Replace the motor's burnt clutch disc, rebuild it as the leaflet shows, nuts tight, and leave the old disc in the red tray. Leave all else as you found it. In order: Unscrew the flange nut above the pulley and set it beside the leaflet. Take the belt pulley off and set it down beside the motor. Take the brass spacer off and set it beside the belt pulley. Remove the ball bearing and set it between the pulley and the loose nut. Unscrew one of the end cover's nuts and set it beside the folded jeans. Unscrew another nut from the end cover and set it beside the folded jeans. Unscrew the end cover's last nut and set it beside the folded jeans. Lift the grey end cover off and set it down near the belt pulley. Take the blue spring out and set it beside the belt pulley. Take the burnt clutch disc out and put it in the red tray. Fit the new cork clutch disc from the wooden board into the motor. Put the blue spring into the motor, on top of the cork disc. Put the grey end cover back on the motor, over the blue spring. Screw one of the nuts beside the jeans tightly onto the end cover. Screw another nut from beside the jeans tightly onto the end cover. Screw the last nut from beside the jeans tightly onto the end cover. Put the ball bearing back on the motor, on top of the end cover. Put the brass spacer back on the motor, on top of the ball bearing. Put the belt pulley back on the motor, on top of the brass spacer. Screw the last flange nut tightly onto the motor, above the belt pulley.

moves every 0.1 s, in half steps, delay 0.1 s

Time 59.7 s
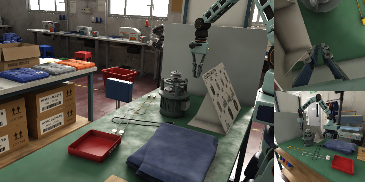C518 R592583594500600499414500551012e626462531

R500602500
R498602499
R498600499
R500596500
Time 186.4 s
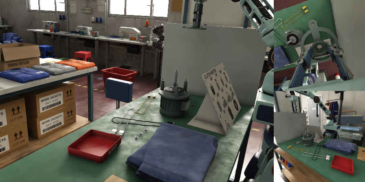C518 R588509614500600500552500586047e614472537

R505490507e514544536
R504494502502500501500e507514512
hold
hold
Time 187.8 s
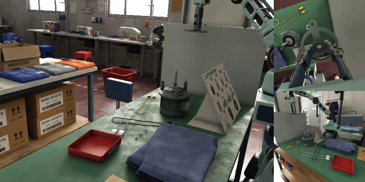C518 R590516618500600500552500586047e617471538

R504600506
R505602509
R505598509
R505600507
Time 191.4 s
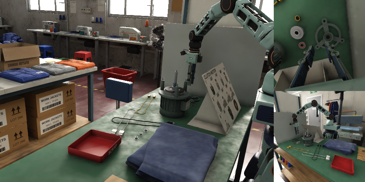C518 R589596616500600501552500585036e610483544

R459422429e493438437
R459422429
R457424428
R457426428
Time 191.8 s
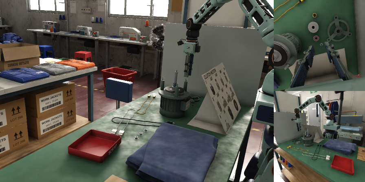C518 R579579600500600501552499585036e608468529

R458428426
R456430426
R453438422
R448446415
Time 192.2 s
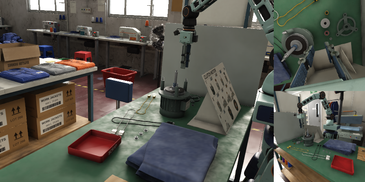C518 R570564584500600501552499585036e610458516

R446460410
R446476410
R456502426
R471530455
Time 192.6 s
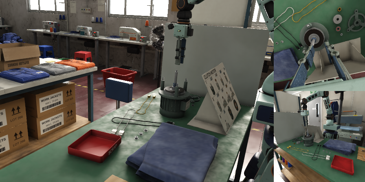C518 R558556565500600501552500585036e611452504

R488534479
R496518494
hold
hold
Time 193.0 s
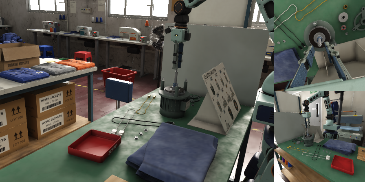C518 R556561561500600500552500585036e609452502

R499504502
R499526502
R500552500
R500568500
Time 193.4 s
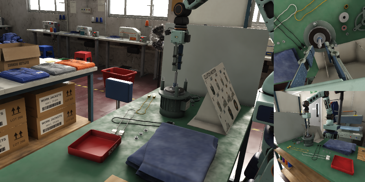C518 R555565561500600500552500585036e609453503

R500572500
R500568500
R500560500
R500542500
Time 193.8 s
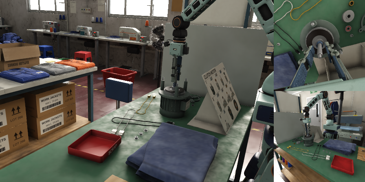C518 R556580561500600500552500585036e603457507

R500524500
R500510500
hold
hold
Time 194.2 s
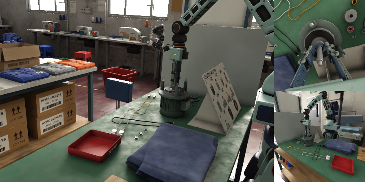C518 R555585561500600500552500585036e601460509

R500500500500498500464
hold
R500500500500500500500
hold
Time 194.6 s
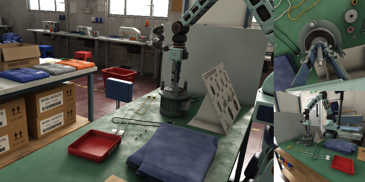C518 R555585561500600500551500586024e601460509

hold
hold
hold
hold
R500474500
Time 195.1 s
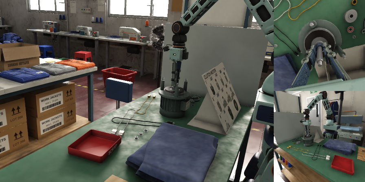C518 R555585561500600500552500586023e601460509

R500446500
R501426498
R500422500
R500422500
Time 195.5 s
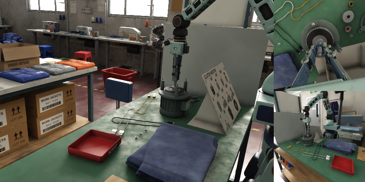C518 R555575561500600500552500586023e605456506

R500424504
R495436529
R490454557
R483488581
